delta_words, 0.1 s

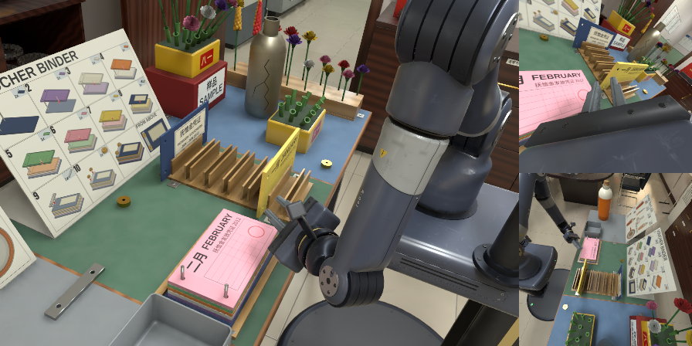R 89 499 598, -39 24 89, 56 -71 43, 20. Base. Camera 621, 7 58 81, 99 -11 0

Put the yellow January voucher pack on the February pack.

R left 2 up 12 away 25 tipnear 9 cw 12 tipleft 5
